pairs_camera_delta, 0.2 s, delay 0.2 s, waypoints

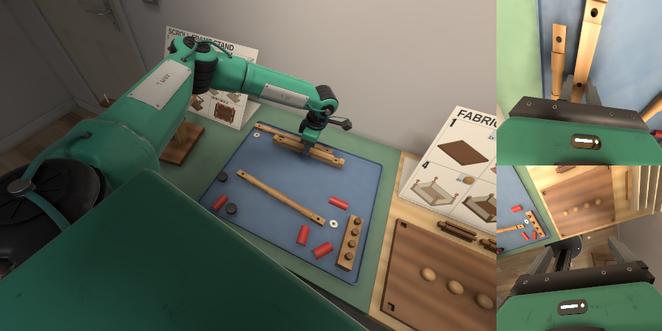R 500 109 246, 0 60 80, 80 48 -36, 110. L 214 -59 814, 0 60 80, -47 70 -53, 23. Base. Head 37 53. Camera 651, 0 -60 -80

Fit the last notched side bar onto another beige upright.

R: position x=+0 y=+0 z=+0 rotation rx=+0.1 ry=+0.1 rz=-0.1 | L: position x=-35 y=-43 z=-48 rotation rx=+0.1 ry=+4.5 rz=+6.1 grip=-23 | base forward=+0 left=+0 turn_left=+0.0 | head pan=-0.1 tilt=+0.0
